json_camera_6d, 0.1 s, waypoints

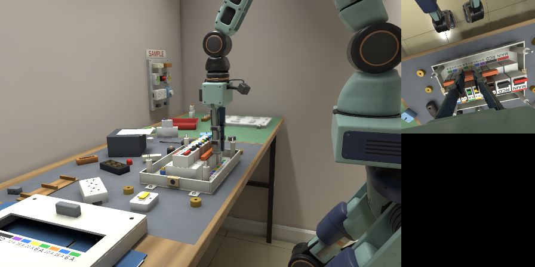R 51 34 865, 2 97 24, -37 23 -90, 23. Base. Camera 1093, -2 -97 -23
{"arm": {"position": [0.051, 0.034, 0.865], "rotation": [0.930, 0.070, -0.362, -0.368, 0.231, -0.901], "gripper": 0.023}, "base": [0.000, 0.000, 0.000]}

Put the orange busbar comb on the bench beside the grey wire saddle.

{"arm": {"position": [0.051, 0.026, 0.864], "rotation": [0.933, 0.070, -0.352, -0.359, 0.225, -0.906], "gripper": 0.000}, "base": [-0.001, -0.001, 0.000]}
